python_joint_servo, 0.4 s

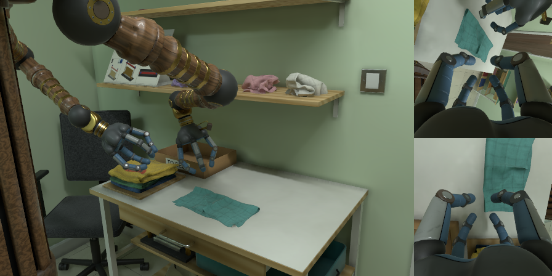R joints 10 64 -94 72 57 -99 -69, 687 -23 109, 0 -37 -93, -70 66 -26, 55, tips 0 -38 179, 38 0 179, 0 37 179, -38 0 179. L joints 59 81 -143 136 -23 -34 -50, 474 56 197, 47 -67 -57, 81 7 58, 54, tips 0 37 179, 37 0 179, 0 -37 179, -37 0 179. Torso joints 453. Base. Camera -358 -874 617, 76 59 -28, 61 -79 -4
right.servo_j([0.171, 1.111, -1.636, 1.254, 0.988, -1.725, -1.203])
right.gripper.move(0.055)
right.move_thumb(0.000, -0.038, 0.179)
right.move_index(0.038, 0.000, 0.179)
right.move_middle(0.000, 0.037, 0.179)
right.move_ring(-0.038, 0.000, 0.179)
left.servo_j([1.030, 1.418, -2.488, 2.369, -0.408, -0.585, -0.872])
left.gripper.move(0.054)
left.move_thumb(0.000, 0.037, 0.179)
left.move_index(0.037, 0.000, 0.179)
left.move_middle(0.000, -0.037, 0.179)
left.move_ring(-0.037, 0.000, 0.179)
torso.move(0.453)
base.move(0.000, 0.000, 0.000)

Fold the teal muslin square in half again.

right.servo_j([0.127, 1.084, -1.669, 1.202, 0.959, -1.737, -1.188])
right.gripper.move(0.060)
right.move_thumb(0.000, -0.040, 0.179)
right.move_index(0.040, 0.000, 0.179)
right.move_middle(0.000, 0.039, 0.179)
right.move_ring(-0.040, 0.000, 0.179)
left.gripper.move(0.055)
left.move_thumb(0.000, 0.036, 0.179)
left.move_index(0.036, 0.000, 0.179)
left.move_middle(0.000, -0.038, 0.179)
left.move_ring(-0.036, 0.000, 0.179)
